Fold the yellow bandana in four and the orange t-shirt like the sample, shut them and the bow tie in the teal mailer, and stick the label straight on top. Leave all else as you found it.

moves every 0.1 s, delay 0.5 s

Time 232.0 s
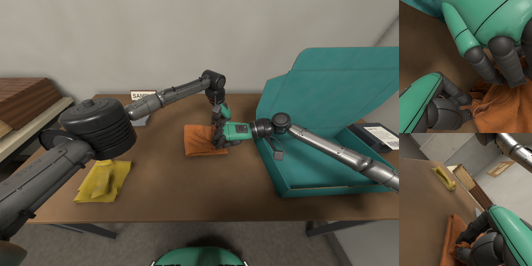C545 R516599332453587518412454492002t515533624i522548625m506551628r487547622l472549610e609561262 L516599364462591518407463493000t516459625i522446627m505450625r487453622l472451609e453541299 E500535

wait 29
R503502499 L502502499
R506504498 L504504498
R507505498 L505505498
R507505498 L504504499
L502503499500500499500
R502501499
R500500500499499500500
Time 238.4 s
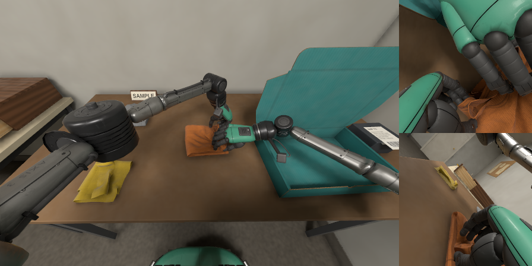C545 R519602332453587517412454492027t515526624i521568625m504568625r487568622l473570609e610562261 L518602364463591518407464494027t515474624i521432625m504433625r487432622l473430609e454543298 E500535

R503500499500500496500 L504499499500501497500
R504499499500501496500 L504499500500501496500
R504499499500501496500 L503499500500501496500
R504499500500501496500 L503499500501501496500
R504499500500501495500 L504499499501501496500
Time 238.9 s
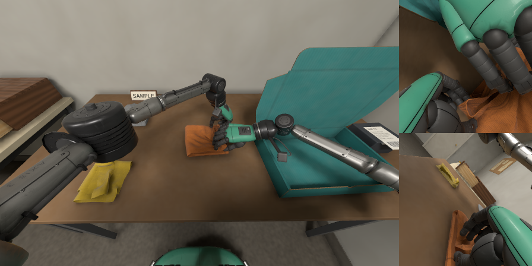C545 R520601332457589518410458493027t515526624i521568625m504568625r487568622l473570609e610560261 L519602364466592518406467495027t515474624i521432625m504433625r487432622l473430609e453543298 E500535

R504498499500501495500 L504499499500501495500
R504498499500501495500 L505499499500501495500
R505499499500501495500 L505499500500501495500
R505498500500501495500 L505499499500501495500
R505498500500501495500 L505499499500501495500
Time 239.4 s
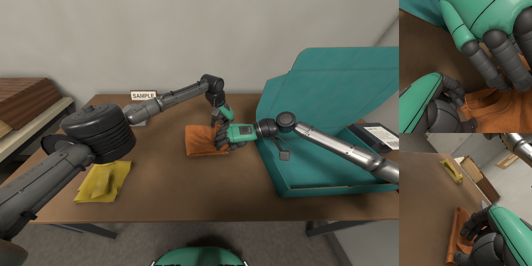C545 R522601331464591518407464494027t515526624i521568625m504568625r487568622l473570609e611558261 L521601363473594519404473496027t515474624i521432625m504433625r487432622l473430609e451544298 E500535

R505499499500501494500 L506499499500501495500
R506499499500501494500 L506498500500501495500
R507498500500501495500 L506498500500501495500
R507497500500501495500 L507498499500501495500
R507497499500501494500 L507498499500501494500
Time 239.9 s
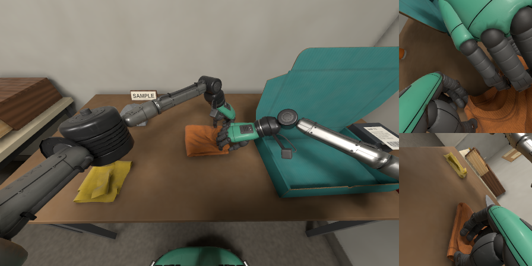C545 R525601331472594518404472496027t515526624i521568625m504568625r487568622l473570609e612556261 L524601363481596519402481498027t515474624i521432625m504433625r487432622l473430609e449546298 E500535

R506497499500501494500 L506497499500501494500
R506497499500501495500 L505497499500501495500
R505497500500501495500 L505498499500501495500
R504497499500501496500 L504497499500501496500
R503495499500501497500 L503495499500501496500e496498501
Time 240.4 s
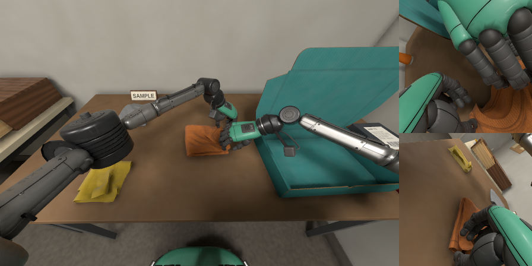C545 R528600331481596519402482497027t515526624i521568625m504568625r487568622l473570609e613553261 L527600363490598519401490499027t515474624i521432625m504433625r487432622l473430609e449548298 E500535

R503493498500500498500 L503493498
R503491498e502492500 L502491498500500498500
R502490497500500499500 L502490498
R502489497 L501489498500500498500
R502489497500500499500 L502489498
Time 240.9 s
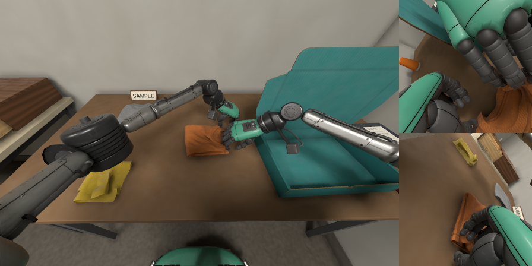C545 R532599331491598519400491499027t515526624i521568625m504568625r487568622l473570609e614551262 L531599362499598519400499501027t515474624i521432625m504433625r487432622l473430609e448550298 E500535

R502489497500500499500 L501489498
R501489497 L501489498500500499500
R501490497 L500490498
R500490498500500499500 L500490498500501499500
R500492498 L500492498500501499500
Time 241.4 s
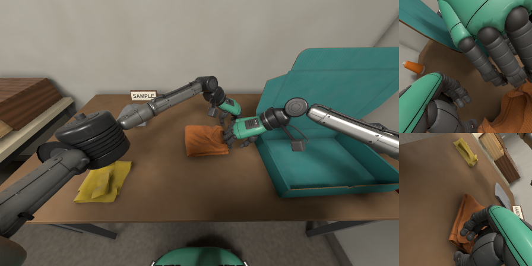C545 R533595330493598519400493499027t515526624i521568625m504568625r487568622l473570609e615548261 L532595362503598519400502502026t515474624i521432625m504433625r487432622l473430609e446548298 E500535

R500495499 L500495499
hold
hold
hold
hold
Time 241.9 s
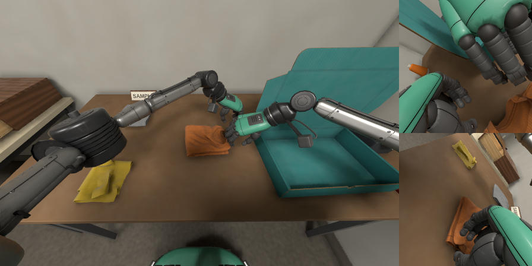C545 R534590329495598519400495500027t515526624i521568625m504568625r487568622l473570609e616546260 L532590361504598519400504502026t515474624i521432625m504433625r487432622l473430609e445547299 E500535

B500501500
B498507500
B495519500
B492534500
B490545499
B488552499
B488552499
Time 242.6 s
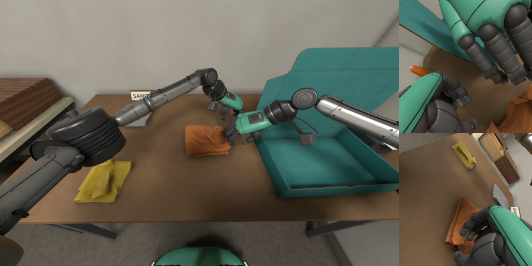C545 R534589328495598519400495499027t515526624i521568625m504568625r487568622l473570609e616546261 L532589361505598519400505503026t515474624i521432625m504433625r487432622l473430609e444547299 E500535

B488548500
B491540500
B493528500
B497514499
hold
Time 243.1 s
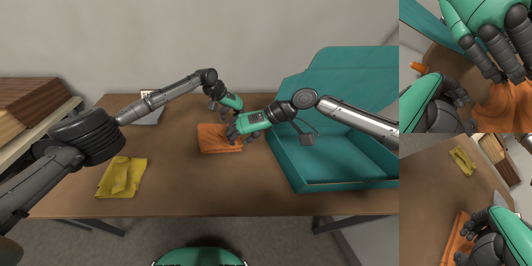C545 R534589328495598519400495499027t515526624i521568625m504568625r487568622l473570609e616546261 L532589361505598519400505502026t515474624i521432625m504433625r487432622l473430609e445547299 E500535

hold
hold
hold
hold
hold
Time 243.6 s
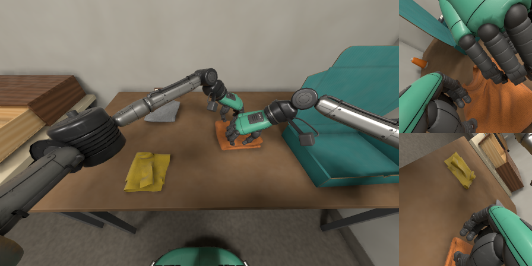C545 R534589329496598519400496499027t515526624i521568625m504568625r487568622l473570609e617546261 L533589361506598519400505502026t515474624i521432625m504433625r487432622l473430609e446547299 E500535

hold
hold
R498498499499500500500t500495500i500504500m500505500r500505500l500505500 L496498498499500500500t500496500i500504500m500504500r500505500l500504500
R495496498499500499500t500490500i500510500m500510500r500511500l500509500 L491496496t500495500i500505500m500505500l500505500
R492495497498500499500t500485500i500515500m500515500r501512500l500512500 L488495494498499499500t500495500i500505500m500505500r500506500
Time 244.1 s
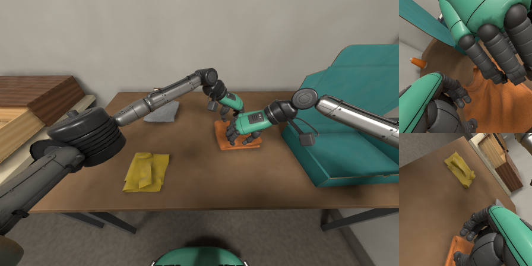C545 R534589329495598519400495499027t515526624i521568625m504568625r487568622l473570609e616546261 L533589361505598519400505503026t515474624i521432625m504433625r487432622l473430609e445547299 E500535

R492495496497500498500t500483500i500517500m500517500r501514500l500516500 L488495493497499499500t500496500i500505500m500505500r500506500l500505500
R492495496497500498500t500482500i500518500m500518500r500517500l500515499 L486495493t500496500i500505500m500505500r500506500l500504500
R491494496497500499500t500486500i500514500m500514500r500516500l500511498 L485494493497500500500t500496500i500505500m500505500r500506500l500504500
R490494496497500499500t500491500i500508500l500507497 L484494492497500500500t500496500i500505500m500505500r500506500l500504500
R489494496497501498500 L483493491496499499500t500496500i500506500m500505500r500506500l500504500
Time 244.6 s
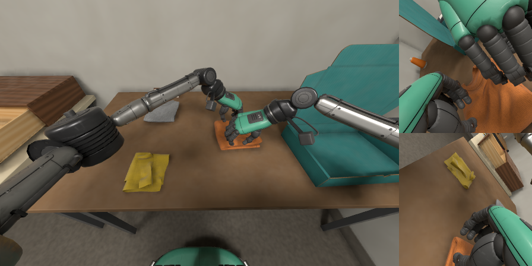C545 R533588328495598518400495500035t515522625i521572625m504572625r487572622l473575609e615546261 L531588360505598518400505502021t515471624i521435625m504436625r487436622l472433609e442547299 E500535

R489494495497501498500 L482494490496499499500t500496500i500506500m500505500l500504500
R487493495496500498500 L481493490496499499500t500495500i500506500m500505500l500504500
R487493496496500498500 L480494489496499499500t500495500l500504500
R486494496496500498500l500499500 L479494489495499499500t500495500l500504500
R486495496496500498500 L478495488495499499500t500496499i500503499m500502500e479499494
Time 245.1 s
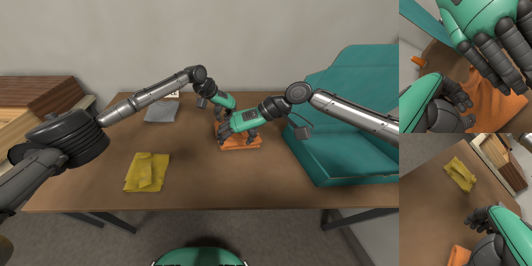C545 R529586326498599513400498500081t515499625i521595625m504595626r488595622l473594607e613546265 L524586356506599514400506501007t515465624i521442626m504443625r487444622l472440609e434547298 E500535

R485496497495500498500l500501500 L478495488495500499500t500493498i500505498m500502499e478498493
R485497498495500497500l500501500 L477497487496500500500t500497499i500503499m500501500
R485498499496501497500 L476498486496500500500t500497499
R484498500 L475499485t500497499
R484499500499500499500 L474500484500500500500i499503499m500500499
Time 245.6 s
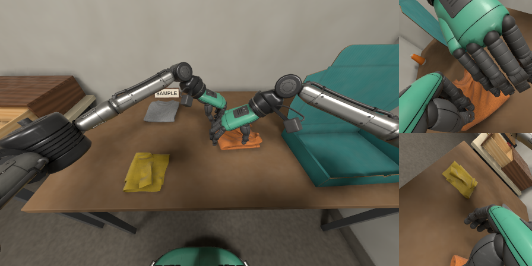C545 R523583324502600507400502501084t515497625i521596625m504596626r488596622l472597606e609546271 L514583351507599507400508499000t515460625i521448626m504449625r487449622l472446609e424549296 E500535

R483500499500500498500 L473500484502500500500
R484500499 L472500484503500500500
R483500499500500498500 L472501482502501500500t501496499
R483500500500500498500 L471501482502501500500m500501500
R483500500500500497500e487495511 L470501482502501500500
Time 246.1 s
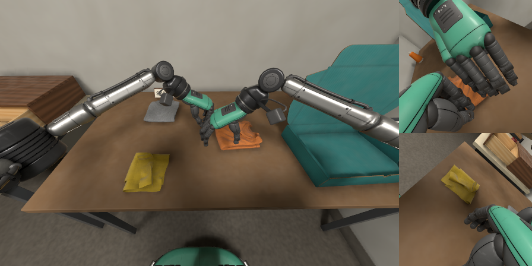C545 R515581323506600500400506501084t515497625i521596625m504596626r488596622l472597606e603546277 L502581344508600501400508498000t515459625i522449626m504450626r487449622l472447609e412549291 E500535

R484499501r498500500 L470501480502501500500
R483499501501500498500 L471501479502501500500t501497499e473493474
R482500500500500498500 L470501480502501501500
R482500501500501498500 L471502479502501501500
R482500500500500498500 L472502480502501500500t500497499
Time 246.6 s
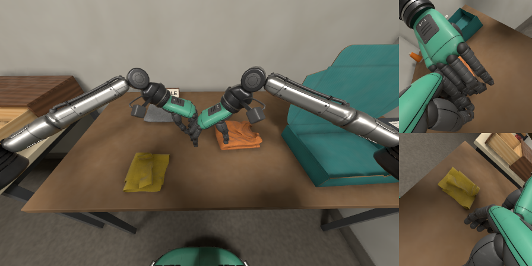C545 R507582323509600499400509500084t515498625i521596625m504596626r489596622l472597606e596546283 L488582336509599505400509498000t515459624i521448626m504450625r487449622l472447609e398550282 E500535

R482500500500500498500 L472502481502501500500
R481500500500500498500 L473502482502501500500
R480501499500500498500 L474502482502501501500
R481501500500500498500 L476502483502501501500
R480501500500500498500 L477502484502500500500
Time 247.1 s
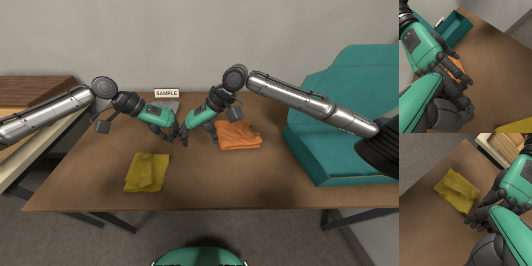C545 R498582323513599500401513501083t515498625i521596625m504596626r487596622l472597606e589544288 L472582327508599510400509499000t515459625i521449626m504451625r487449622l472447609e384547268 E500535

R480500500500500498500 L478503484502500500500
R479500499500500498500 L480503484502501500500
R479501499501500498500 L482503485502501500500
R478502499501500498500 L484504487503500500500
R478502500500500498500e478494505 L485505487503500500500
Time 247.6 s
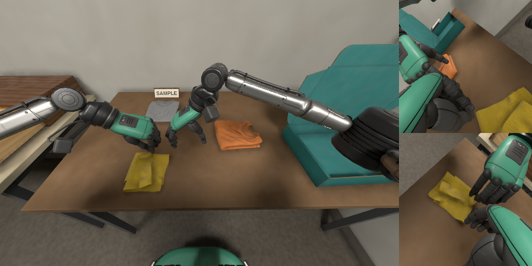C545 R489582323517599500401517500083t515498625i521596625m504596626r487596622l472597606e580544293 L459583318508599514400508501000t515459624i521449626m504450625r487449622l472447609e375543253 E500535

R477502499500500498500 L487506487503500500500
R477503499500500498500 L487507488503500500500
R476505498500500498500 L488510489503500500500
R477506499501500498500 L489511490502500500500
R477506498501500498500 L490511490502500501500
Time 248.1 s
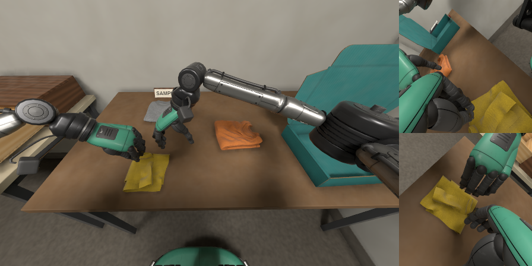C545 R478583323521598500402521500083t515498625i521596625m504596626r487596622l472597606e569543296 L449585310509598518400509502000t515459624i521449626m504450625r487449622l472447609e370535239 E500535

R477506498500500498500 L491511491503500501500
R477506498500500498500 L492511491503500500500
R478506498 L493511491502501500500
R480506498501500499500e478492500 L493511493502501500500
R481506498500500499500e480488499 L494511494502500500500
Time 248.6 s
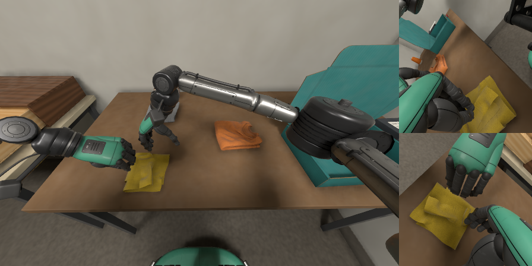C545 R467585323525597500403525500083t515498625i521596625m504596626r487596622l472597606e557541298 L442590305509597523400509502000t515459624i521449626m504450625r487449622l472447609e369528229 E500535

R482505499500500499500e480491498 L495510494502500500500
R483504499500500499500 L496508494502500500500
R486505499 L497508494502500500500
R488504499501500499500 L497506496
R493502499 L498504497
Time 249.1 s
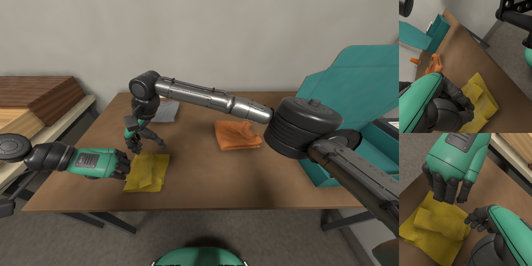C545 R456588322528596500404528500083t515498625i521596625m504596626r487596622l472597606e544540298 L438595301509596527400508503000t515459624i521449626m504450625r487449622l472447609e370524224 E500535

R497500499
hold
hold
hold
hold
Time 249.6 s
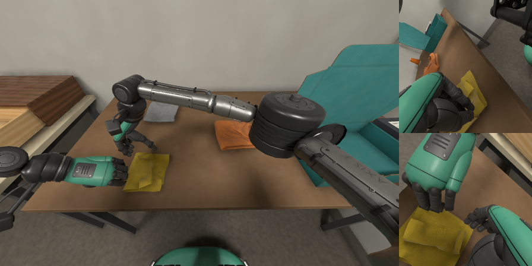C545 R448591322531595500405531500083t515498625i521596625m504596626r487596622l472597606e535538297 L436599298509595531400508503000t515459624i521449626m504450625r487449622l472447609e370522221 E500535

L501499501
hold
L501500500
hold
hold
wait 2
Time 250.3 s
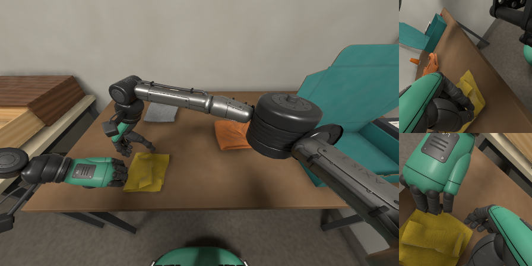C545 R447591321531595500405531500083t515498625i521596625m504596626r487596622l472597606e534538296 L436600298509595530400508503000t515459624i521449626m504450625r487449622l472447609e370522221 E500535

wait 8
R500500500
R500502500 L500501500
R500505500 L501502501
R500509501 L502504501
R500511501 L502505502
R500512501 L502506502
R500511501499501500500 L502506502
R499511501 L502506501501500500500
R499511500 L502506501t501494498i500507498m500502500r500504500l500504500
R500510500 L502505502t501490496i499509497m500503499
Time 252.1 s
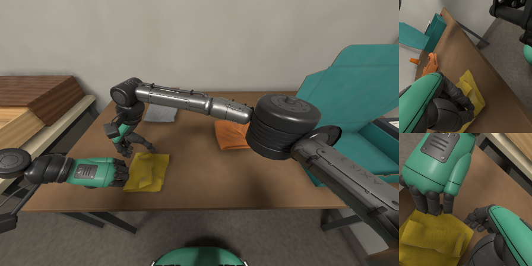C545 R447593322531595500405531501083t515498625i521596625m504596626r487596622l472597606e534539296 L436601299509595530400508503000t515459624i521449626m504450625r487449622l472447609e370523222 E500535

R500507500 L501504502i499509497
L501502501
R500501500 Lt502490497
hold
hold
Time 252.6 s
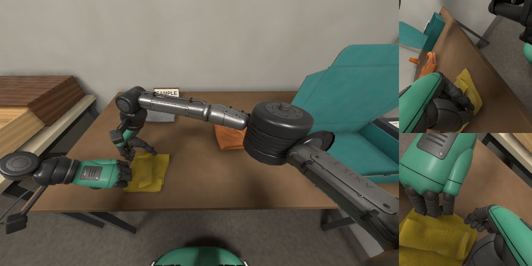C545 R447599322531595499405531501083t515498625i521596625m504596626r487596622l472597606e533542296 L437604299509595531400508503000t515459624i521449626m504451625r487449622l472448609e370525224 E500535

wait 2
L500500500
hold
L500501500
hold
L500501500
L501501500
L501502501
hold
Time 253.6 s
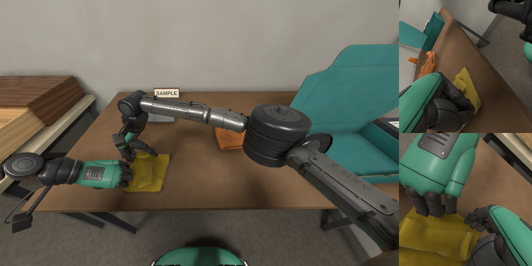C545 R447601322531595499405531501083t515498625i521596625m504596626r487596622l472597606e533543295 L438605300509595531400508503000t514458624i521451625m504452625r487453622l472451609e369525225 E500535

L500501500
L500501500
hold
hold
R502500500
